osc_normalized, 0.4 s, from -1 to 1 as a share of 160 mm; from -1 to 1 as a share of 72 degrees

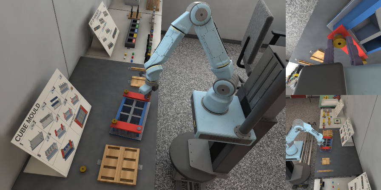R 464 25 97, -1 1 -100, 60 80 0, 26. Base. Camera 511 857 928, -1 -70 -71, -99 -8 10

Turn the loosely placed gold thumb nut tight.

[-0.028, 0.059, -0.001, -0.007, -0.002, -0.662, 1.00, 0.000, 0.000, 0.000]
